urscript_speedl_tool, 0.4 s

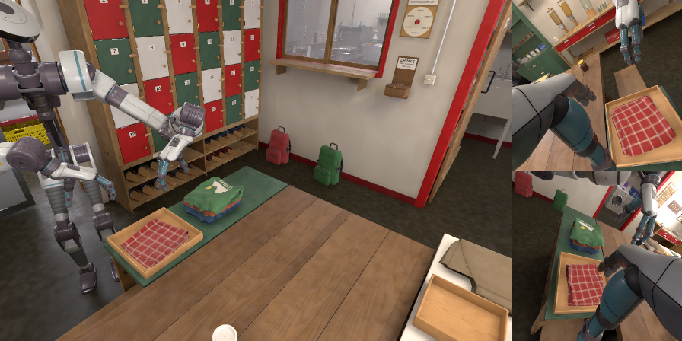R -600 634 862, 2 100 1, 91 -3 41, 119, tips 21 -14 152, 30 129 154, 5 130 155. L -311 594 957, -2 100 -2, 43 3 90, 119, tips 21 14 152, 30 -130 154, 5 -130 154. Base. Camera 902, 1 51 86, 100 -2 0

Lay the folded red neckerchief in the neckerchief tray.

halt
